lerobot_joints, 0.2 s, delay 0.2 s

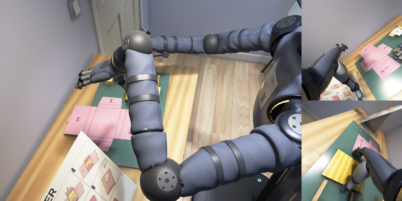R joints 55 21 -48 69 84 -86 -67, 570 -85 24, 0 0 -100, -18 98 0, 96, tips 15 -21 118, 21 115 119, 4 115 121, -13 116 116, -28 113 96. L joints 89 40 -61 103 63 -98 54, 575 172 300, 0 0 -100, -100 0 0, 96, tips 15 36 106, 21 -130 107, 4 -130 108, -13 -130 104, -31 -125 83. Torso joints 687. Base. Camera 269 675 872, 22 -64 -73, -95 -32 -1
{"right_j1.pos": 54.9, "right_j2.pos": 21.5, "right_j3.pos": -47.9, "right_j4.pos": 69.0, "right_j5.pos": 83.8, "right_j6.pos": -85.9, "right_j7.pos": -67.3, "right_grip.pos": 100, "right_thumb_x.pos": 15.2, "right_thumb_y.pos": -21.4, "right_thumb_z.pos": 117.8, "right_index_x.pos": 21.2, "right_index_y.pos": 114.6, "right_index_z.pos": 118.9, "right_middle_x.pos": 3.9, "right_middle_y.pos": 115.4, "right_middle_z.pos": 120.6, "right_ring_x.pos": -12.6, "right_ring_y.pos": 116.0, "right_ring_z.pos": 116.3, "right_little_x.pos": -28.4, "right_little_y.pos": 113.2, "right_little_z.pos": 95.9, "left_j1.pos": 88.8, "left_j2.pos": 40.4, "left_j3.pos": -61.4, "left_j4.pos": 103.4, "left_j5.pos": 62.9, "left_j6.pos": -97.6, "left_j7.pos": 53.8, "left_grip.pos": 100, "left_thumb_x.pos": 15.1, "left_thumb_y.pos": 36.4, "left_thumb_z.pos": 105.9, "left_index_x.pos": 21.1, "left_index_y.pos": -129.6, "left_index_z.pos": 107.3, "left_middle_x.pos": 3.9, "left_middle_y.pos": -130.1, "left_middle_z.pos": 108.3, "left_ring_x.pos": -12.7, "left_ring_y.pos": -130.5, "left_ring_z.pos": 104.4, "left_little_x.pos": -30.7, "left_little_y.pos": -124.9, "left_little_z.pos": 83.5, "t1.pos": 686.5, "forward.pos": 0.0, "left.pos": 0.0, "turn_left.pos": 0.0}

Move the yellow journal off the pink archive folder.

{"right_j1.pos": 56.7, "right_j2.pos": 22.3, "right_j3.pos": -47.4, "right_j4.pos": 70.5, "right_j5.pos": 85.0, "right_j6.pos": -87.8, "right_j7.pos": -65.4, "right_grip.pos": 100, "right_thumb_x.pos": 15.3, "right_thumb_y.pos": -20.3, "right_thumb_z.pos": 117.8, "right_index_x.pos": 21.5, "right_index_y.pos": 115.0, "right_index_z.pos": 118.6, "right_middle_x.pos": 3.9, "right_middle_y.pos": 115.4, "right_middle_z.pos": 120.6, "right_ring_x.pos": -12.7, "right_ring_y.pos": 116.2, "right_ring_z.pos": 115.8, "right_little_x.pos": -28.1, "right_little_y.pos": 113.4, "right_little_z.pos": 95.9, "left_j1.pos": 88.7, "left_j2.pos": 40.5, "left_j3.pos": -61.4, "left_j4.pos": 103.5, "left_j5.pos": 62.8, "left_j6.pos": -97.6, "left_j7.pos": 53.9, "left_grip.pos": 100, "left_thumb_x.pos": 15.2, "left_thumb_y.pos": 36.4, "left_thumb_z.pos": 106.5, "left_index_x.pos": 21.0, "left_index_y.pos": -129.7, "left_index_z.pos": 107.4, "left_middle_x.pos": 3.9, "left_middle_y.pos": -130.3, "left_middle_z.pos": 108.2, "left_ring_x.pos": -12.6, "left_ring_y.pos": -130.5, "left_ring_z.pos": 104.3, "left_little_x.pos": -30.7, "left_little_y.pos": -124.9, "left_little_z.pos": 83.4, "t1.pos": 687.6, "forward.pos": 0.0, "left.pos": 0.0, "turn_left.pos": 0.0}
